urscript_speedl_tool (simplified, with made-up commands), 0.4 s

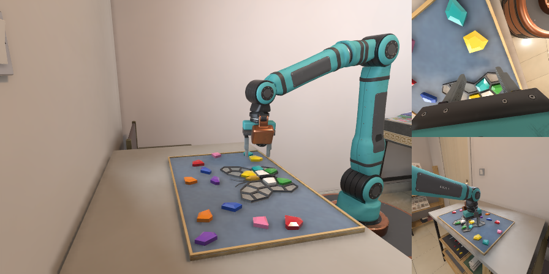R 190 295 871, 0 100 0, 100 0 -5, 67. Camera 355, 0 26 97, 100 0 0

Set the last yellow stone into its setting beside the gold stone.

speedl(in_tool([0.138, 0.001, 0.022, 0.02, -0.01, 0.64]), a=5)
rq_move(99)
